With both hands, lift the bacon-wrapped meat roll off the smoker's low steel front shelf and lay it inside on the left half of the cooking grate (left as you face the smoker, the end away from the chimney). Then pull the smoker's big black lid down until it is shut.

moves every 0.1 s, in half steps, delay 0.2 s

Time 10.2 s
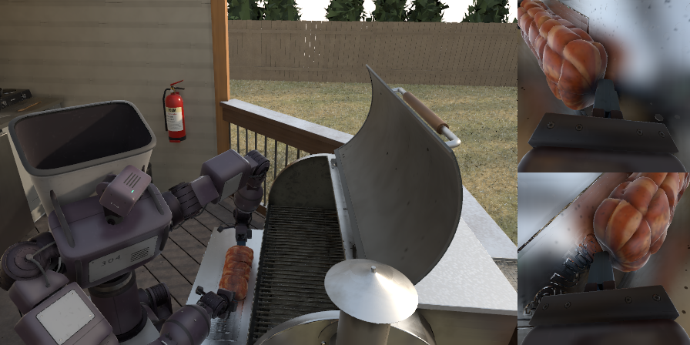C526 R475767514531565570526424559000e410725413 L480767589500565424500576565000e495658592

R499480524525500491500 L500484478473500500500
R499472520532500487500 L499478479464498499500
R498468521534500486500 L501476480462498500500
R499466520537500485500 L500474482460500499500
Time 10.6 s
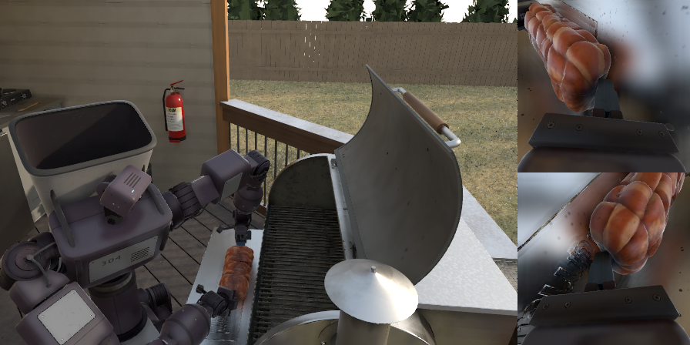C526 R475766517534557575523418552000e408727412 L480765587500557418500582557000e494659593

R499466520538500484500e489508499 L500472482457500500500
R500468518535500485500e471528512 L500474482460500499500
R500470518534502486500e443558536 L500476482462500498500
R501472516532502487500e426572556 L499478484467500499500
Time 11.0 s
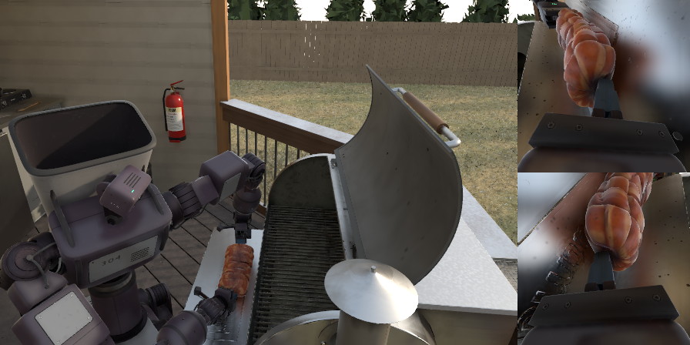C526 R475760518538535586514406532000e405729410 L480760586501535406499594535000e489665597

R501482516521500491500e445554550 L498486486478500500500
R502488514e477524531 L500494487488500501500
hold
hold
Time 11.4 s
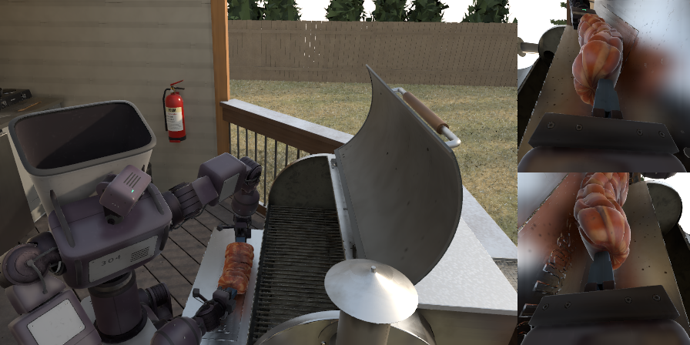C526 R475757518540518590507402517000e394738417 L479756585501519402500598519000e487668598

hold
R501494521503502499540 L500500482497500501540
R500492525505502498540 L500498475496500500540
R500492530505500498540 L499496472494500499540
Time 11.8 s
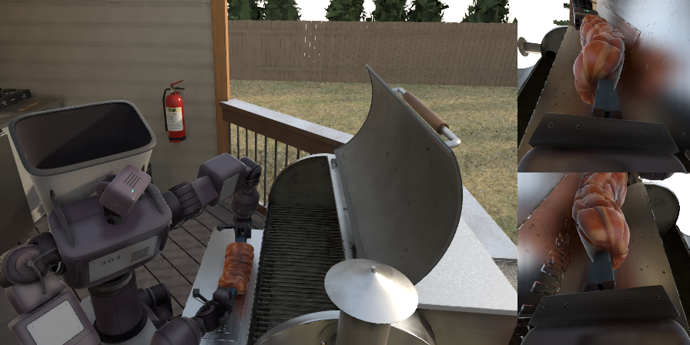C526 R475756518540518590507402516000e394738417 L480756585500518402500598518000e487668598

R502492530505500498540 L500496470494500499540
R503492533505500498540 L502498470494500499540
R502492535505500498540 L501498467494500499540
R501492537504500497540 L501498464494498499540
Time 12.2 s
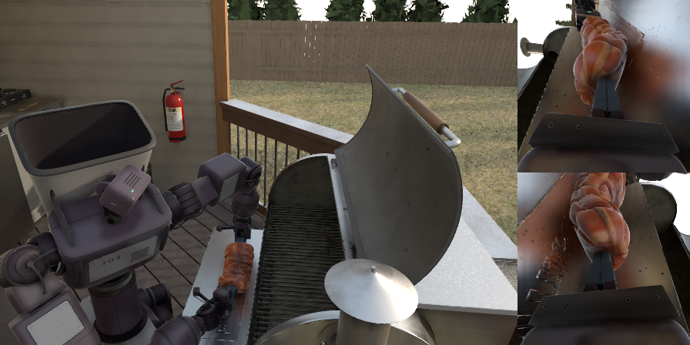C526 R475756520541515590506401513014e393740420 L479755583500516401500599516012e487668598

R502494535504500497540e512498524 L502500465494498499540
R502496535501500498540e518492516 L501502467496500500540
R501502532500500500528e524488510 L501504469500500500528
R502502530497502501500e522486509 L501502469
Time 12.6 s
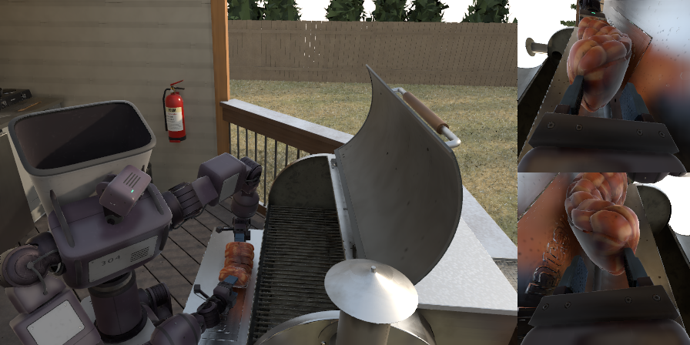C526 R475754524541510591505401509074e393741424 L479754580501511401500599511074e487668598

R504502527e521488507 L500500473503500499500
R501494523496504498500e521488502 L502496479
R501488519498506499500e522486493 L502490483500500500500
R502482514498508499500e523484487 L503482486500500500500
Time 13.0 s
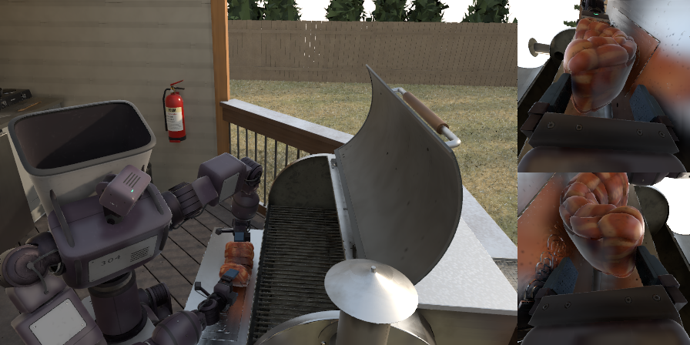C526 R476753527542509590505400508094e393741426 L479754577501509400500600509094e488667597

R502480513501506498500e522484489 L499480488498500499500
R503480506502506496500e509492496 L502480492496500498500
R502464505508504493500e490506511 L501474498491500500500
R496466503511506492500e472518519 L497472501487500500500
